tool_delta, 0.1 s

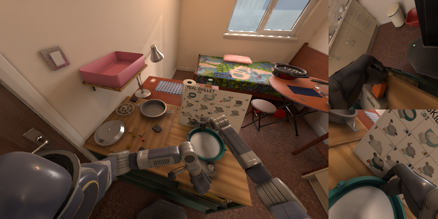R 257 622 452, 0 100 0, 6 0 100, 2, tips 12 43 122, 15 61 126, 4 61 126, -10 43 56, -22 42 51. L 156 653 132, 5 98 17, -55 -11 83, 0, tips 14 -49 122, 24 -51 126, 4 -48 124, -10 -43 56, -22 -42 50. Base. Camera 676, 0 69 72, 100 0 0

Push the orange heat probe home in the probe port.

R499500502501500500498t507534479i504474489m501480489r500500500l500500500 L500500500t500505500i501502500m501499500r500499499l500499498 B500500500
